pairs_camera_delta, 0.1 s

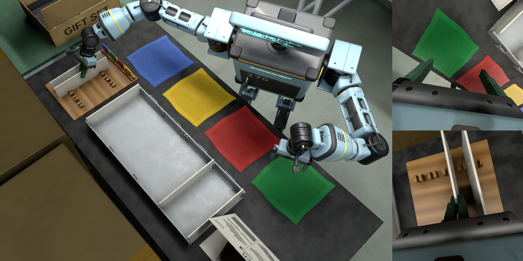R -545 -267 1791, -35 71 61, -65 -65 38, 5. L 342 122 1395, 0 50 87, -93 -31 18, 110. Base. Camera 1479, 0 -50 -87

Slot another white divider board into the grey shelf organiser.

R: position x=+0 y=+0 z=+0 grip=-5 | base forward=+0 left=+0 turn_left=+0.0
